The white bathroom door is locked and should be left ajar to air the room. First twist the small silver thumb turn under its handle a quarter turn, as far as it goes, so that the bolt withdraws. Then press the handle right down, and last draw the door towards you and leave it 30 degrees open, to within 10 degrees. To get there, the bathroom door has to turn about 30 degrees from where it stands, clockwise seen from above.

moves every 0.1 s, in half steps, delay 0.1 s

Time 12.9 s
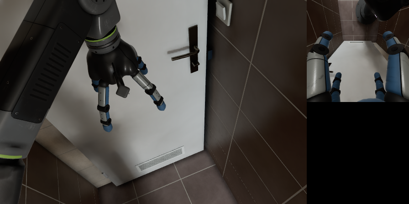C551 R470593331500600500409500542150t500414647i586500647m500586647r414500647e432572259

hold
R504506505503500502500t500506500i494500500m500494500r506500500
R512514512509498508500t500512500i489500500m500489500r511500500
R523526523519498516500i489500500m500489500r511500500
R534540532527496525500t500509499i490500499m500490499r510500499
R544554543536498533500t500506500i489500500m500489500r511500500
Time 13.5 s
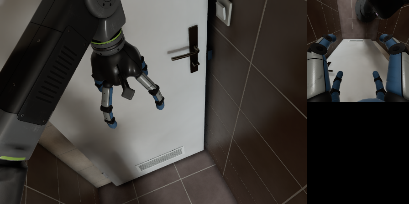C551 R471595333497600504409495542135t500425647i576500647m500576647r424500647e433572259

R553566551542498539500t500505500i489500500m500489500r511500500
R562576556544502543500t500505500i488500500m500488500r512500500
R567582556545504546500t500507500i489500500m500489500r511500500
R569584556544508547500t500508500i489500500m500489500r511500500
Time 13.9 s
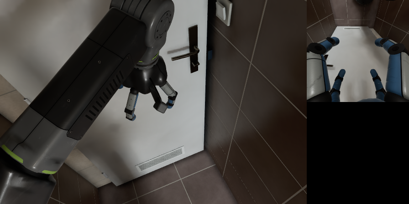C551 R479606342474593527413466536113t500433647i562500647m500562647r438500647e443569254

R569586556542510546500t500508500i488500500m500488500r512500500
R571588557539514547500t500508500i488500500m500488500r512500500
R570590558537516548500t500509500i488500500m500488500r512500500
R570590558535518551500t500509500i488500500m500488500r512500500
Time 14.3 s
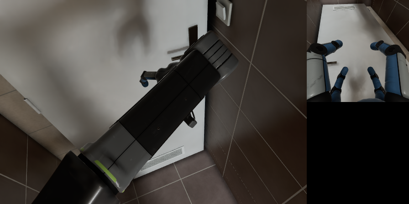C551 R489617350456578545425441530093t500441647i550500647m500550647r450500647e458568251

R567590559532520552500t500510500i488500500m500488500r512500500
R567592559528522554500t500512500i487500500m500487500r513500500e675566484
R567592559524524554500t500512500i494500500m500494500r506500500e667580493
R564590560520526556500t500512500i494500500m500494500r506500500e656594500
